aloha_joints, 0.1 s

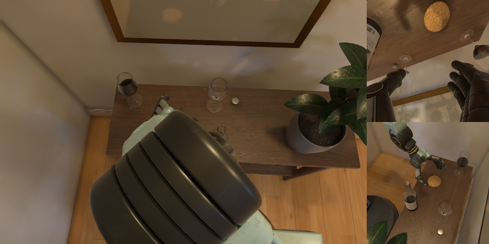R joints -59 32 -17 135 60 -23 -81, 554 296 970, 62 -5 -78, 35 91 23, 109, tips 0 -67 176, 30 65 178, 0 65 178, -30 65 178. Torso joints 574. Camera 207 236 1858, 33 4 -94, 6 -100 -2
[-1.035, 0.554, -0.303, 2.362, 1.053, -0.403, -1.409, 0.71, 0.000, -0.067, 0.176, 0.030, 0.065, 0.178, 0.000, 0.065, 0.178, -0.030, 0.065, 0.178, 0.574]

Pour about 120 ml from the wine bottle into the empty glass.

[-1.182, 0.666, -0.276, 2.394, 1.195, -0.617, -1.334, 0.72, 0.000, -0.068, 0.176, 0.030, 0.066, 0.178, 0.000, 0.066, 0.178, -0.030, 0.065, 0.178, 0.574]
